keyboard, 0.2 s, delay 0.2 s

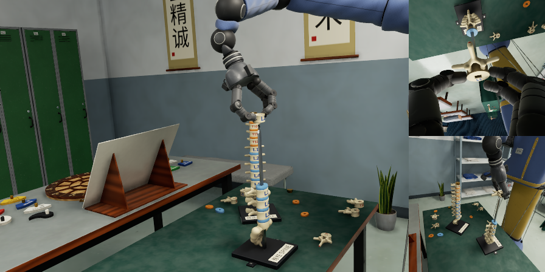R 157 157 1102, 36 89 -27, 77 -12 62, 35, tips 0 -30 159, 15 31 160, -15 24 159. Base. Camera 596, -1 18 98, 100 7 0

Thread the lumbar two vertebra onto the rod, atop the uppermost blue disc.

> f4 x15
